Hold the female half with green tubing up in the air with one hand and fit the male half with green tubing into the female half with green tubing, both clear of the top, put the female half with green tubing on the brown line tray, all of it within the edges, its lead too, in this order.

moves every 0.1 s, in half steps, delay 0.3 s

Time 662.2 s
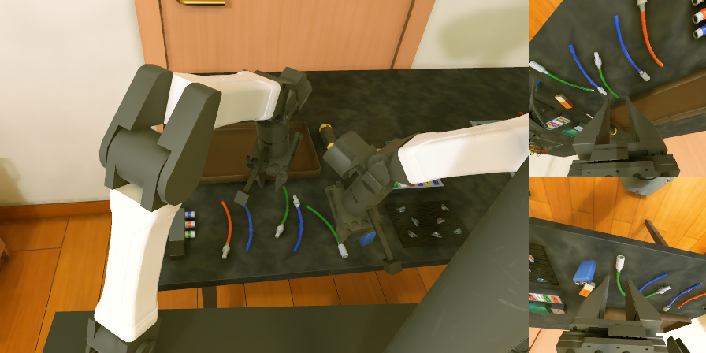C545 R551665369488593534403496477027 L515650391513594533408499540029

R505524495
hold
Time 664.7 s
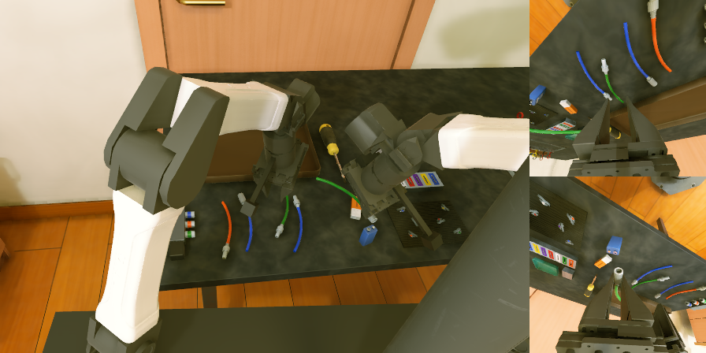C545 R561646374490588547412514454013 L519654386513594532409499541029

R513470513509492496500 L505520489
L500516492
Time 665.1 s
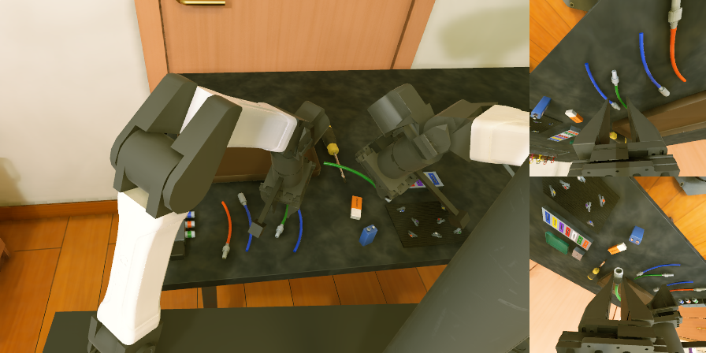C545 R567636379487583555422525443013 L523660382514593534409498542029

L497522495499502504500
L497534493
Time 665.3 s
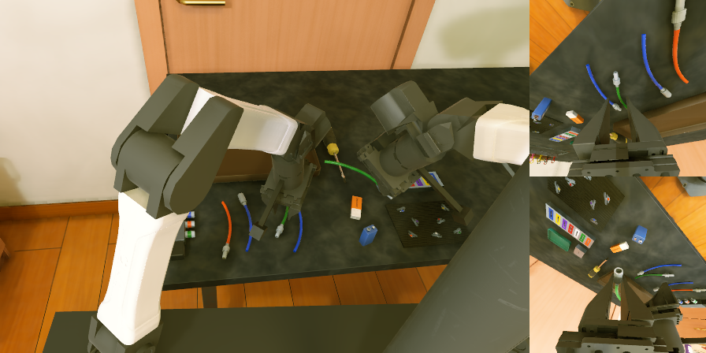C545 R567635379487582555423527442013 L523661382514593534409498542029

L497544493497502505500
L499546496
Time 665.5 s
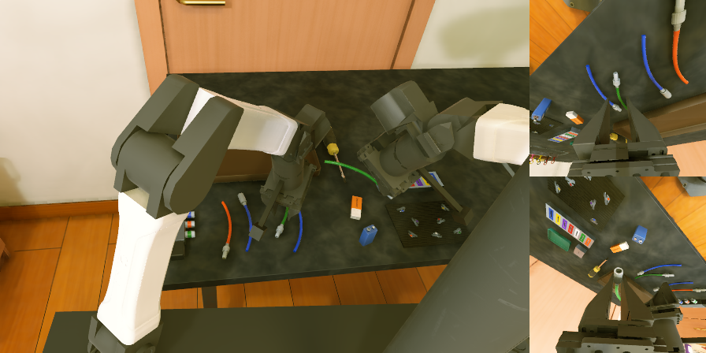C545 R567635379487582555423527442013 L523661382514593534409498542029

L499544496
L497540495
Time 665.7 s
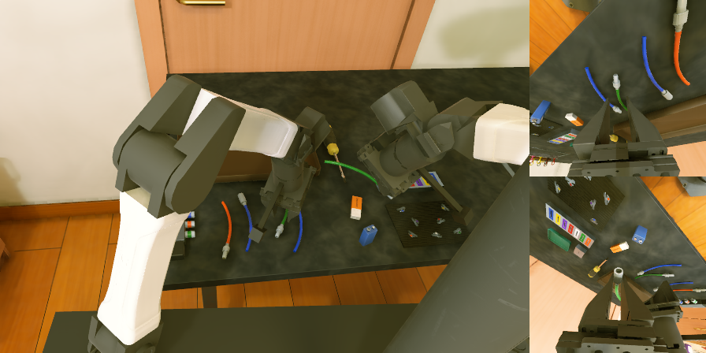C545 R567635379487582555423527442013 L523664381513593534410498543029

L495534495
L497526495
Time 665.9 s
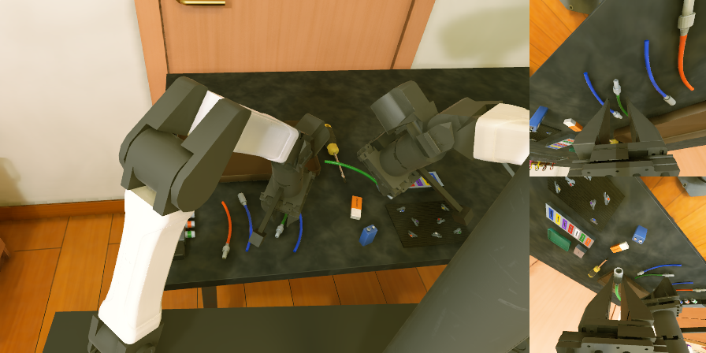C545 R567635379487582555423527442013 L523667381513594533410497543029

L497518495
hold
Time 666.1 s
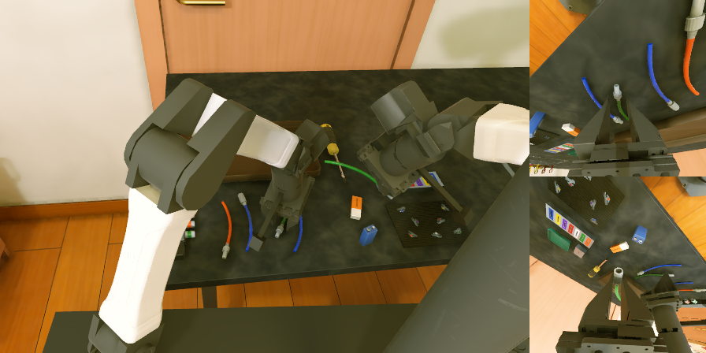C545 R567635379487582555423527442013 L523670381513594533410497543029

hold
L493514496499500504496
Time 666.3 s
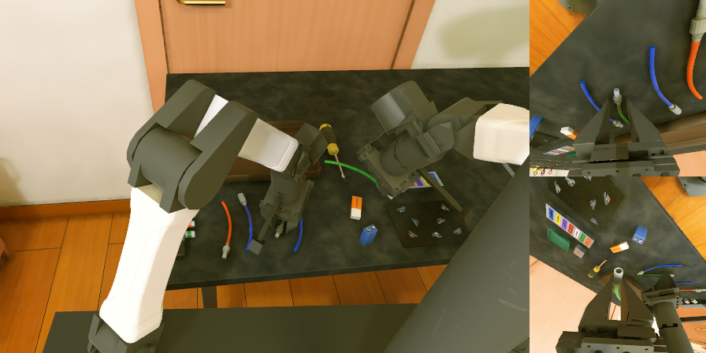C545 R567635379487582555423527442013 L523672381513594533410497543029

L490516498499500504471
L492514498
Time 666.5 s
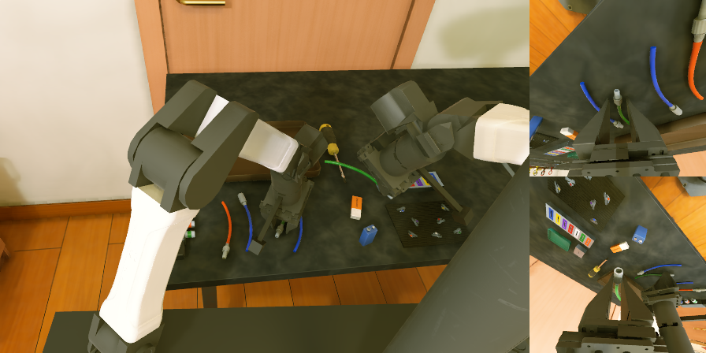C545 R567635379487582555423527442013 L523672381513594533410497543029

hold
hold
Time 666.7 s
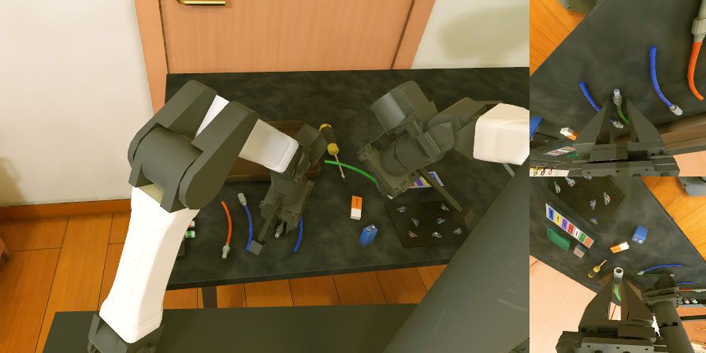C545 R567635379487582555423527442013 L523672381513594533410497543025

hold
hold
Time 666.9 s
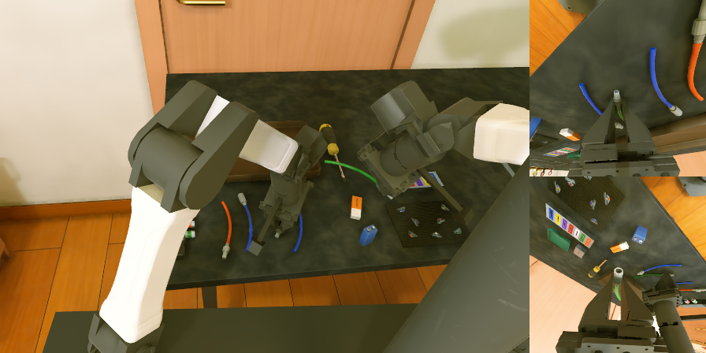C545 R567635379487582555423527442013 L522673381512594533410497543012

L494498499
L494480499
L497456497500502502500
R501488504504498501500 L502432502502502498500
R501492504509494498500 L503422507504506493500
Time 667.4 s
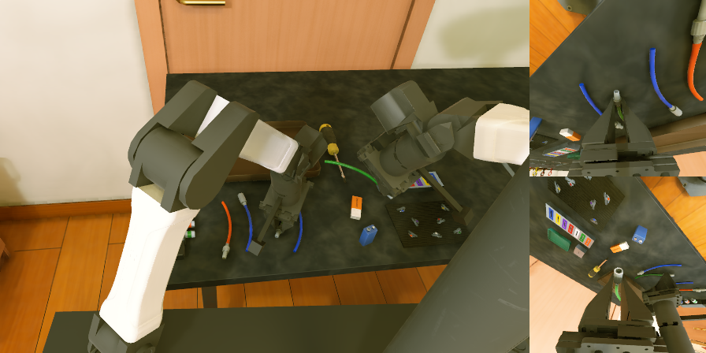C545 R567635379487582555423527442013 L522672381512594532410497543012

R499496504513488495500 L505428507505514489500
R500504502519480488500 L503440503501518484500
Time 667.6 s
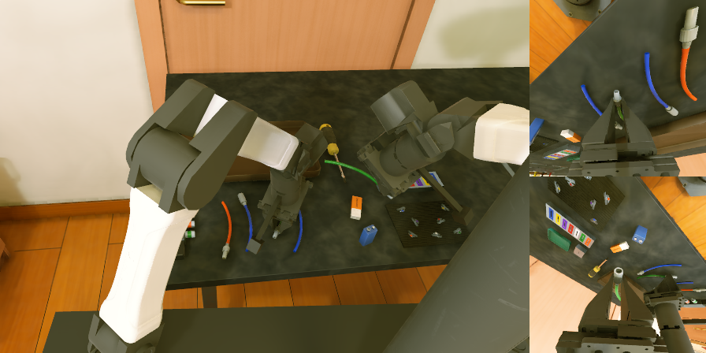C545 R567635379487582555423527442013 L521669379510595530410496543012

R497512497520474484500 L504450501500520484500
R493516494522470482500 L504454499500522484500
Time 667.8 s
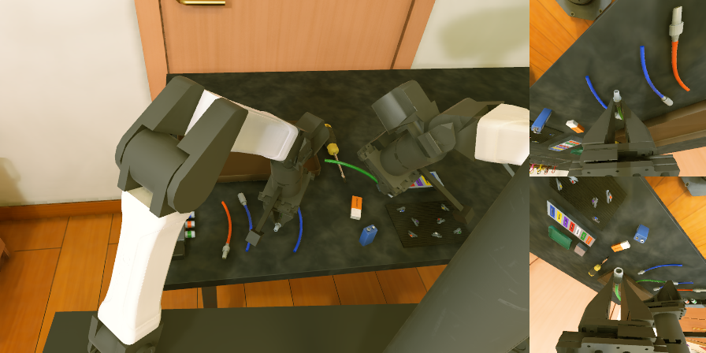C545 R567635380487581557424529441013 L521663379513594530411498545012

R491514496524470483500 L506456499500522484500
R486512497526470483500 L508458500500522482500
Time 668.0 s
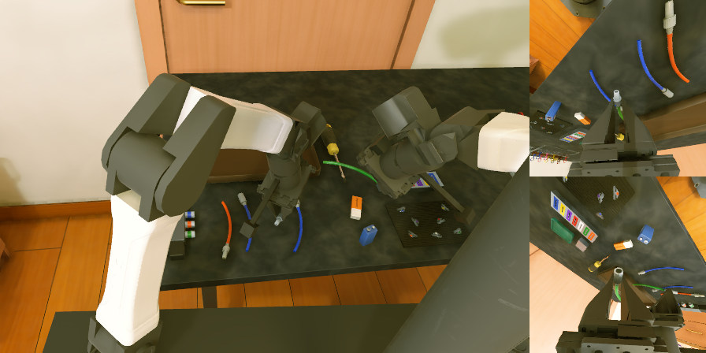C545 R567635380486578561430536438013 L521658379520594529414502551012

R482510498526470485500 L508458500500524482500
R480508498526470483500 L510458500500524482500
